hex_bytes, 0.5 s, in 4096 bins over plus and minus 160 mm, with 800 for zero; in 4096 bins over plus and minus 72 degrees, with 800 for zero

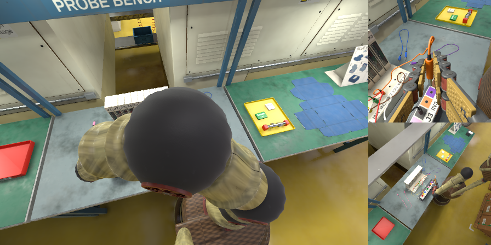R -98 596 283, 64 49 59, 67 2 -74, 12. Base. Camera 921, 0 85 52, 100 0 0

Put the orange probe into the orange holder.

3B2780A7CB0B96A694F1C800800800
